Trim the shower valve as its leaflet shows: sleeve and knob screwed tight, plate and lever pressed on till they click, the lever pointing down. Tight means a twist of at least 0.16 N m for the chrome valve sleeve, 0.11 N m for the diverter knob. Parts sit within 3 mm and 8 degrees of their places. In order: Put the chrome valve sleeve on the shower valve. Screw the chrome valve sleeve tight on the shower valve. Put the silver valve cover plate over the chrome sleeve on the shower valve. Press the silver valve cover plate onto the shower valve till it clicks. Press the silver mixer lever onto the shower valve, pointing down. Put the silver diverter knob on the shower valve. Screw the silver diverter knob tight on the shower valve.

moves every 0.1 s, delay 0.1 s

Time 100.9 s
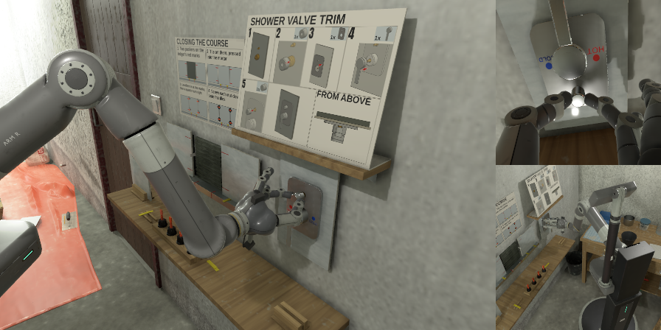C522 R531604452576500565439468572017t500478675i530600674m500519677r470600674e426521409

R500500498535500530500i500498501r500497501
R500500498522500519500i500498501r500499500
Ri500498501r500499500
Rr500498501
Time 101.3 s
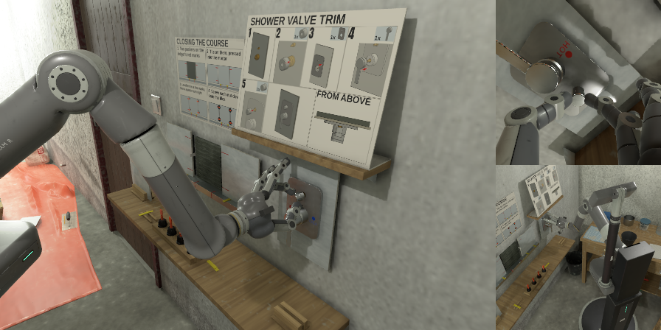C522 R531604452576500565462418544017t500478675i530597676m500519677r470596676e427520400

hold
Rt500516494m500475489r500498500
Rt500505498i500501500m500491497r500501499
R500500498499500499500t500499500m500501500
R501500498498500498500t500498500m500502500
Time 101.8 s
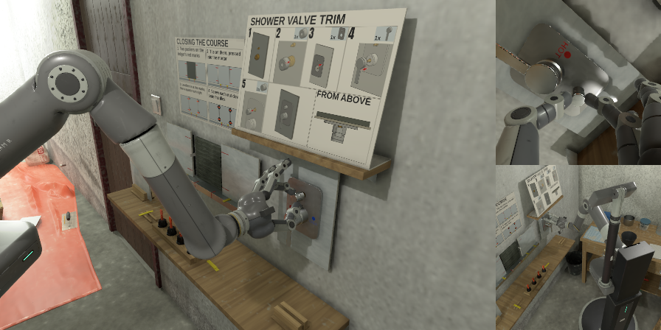C522 R531604452576500565463418544019t500478675i530595676m500520678r470595676e427520400

R501500499494500496500t500497500m500503500
R500500500482500485500t500497500r500501500
R499500501469500474500
R500500501463500469500e495503528
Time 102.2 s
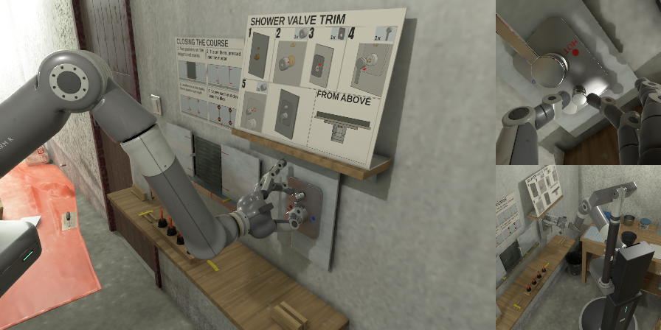C522 R531604451576500565450436558025t500475675i530596676m500523678r470597675e427520402

R500500500462500468500
R500500500463500468500i500505497m500501500r500505498
R500500500463500468500t500499500i500513493r500512493
R500500500463501468500i500516491m500502500r500516490
